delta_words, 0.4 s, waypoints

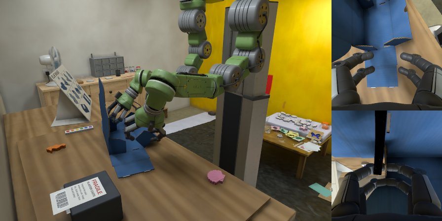R -267 372 902, -64 71 -30, 42 -1 -91, 0, tips 19 -9 130, 18 5 130, -18 4 129, -18 -6 129. L -91 340 681, -32 82 47, 94 22 24, 54, tips 18 35 135, 18 -35 135, -18 -35 135, -18 35 135. Base. Camera 442, -1 34 94, 100 2 0

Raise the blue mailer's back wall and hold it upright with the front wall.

R down 6 tipaway 0t500516488i500474480m500478482r500522482 L right 9 down 14 near 15 tipaway 19 ccw 14 tipright 6 open 1t500500500i500501501m500500500r500500500 B500500500
